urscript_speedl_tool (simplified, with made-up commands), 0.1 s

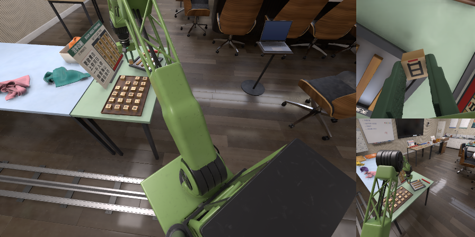R -348 598 927, 0 100 -1, -92 0 -39, 27. Base. Camera 669, 0 82 57, 100 0 0

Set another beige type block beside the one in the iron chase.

speedl(in_tool([-0.232, -0.130, 0.006, -0.01, 0.01, 1.42]), a=5)
rq_move(203)
set_base([0.000, 0.000, 0.00])
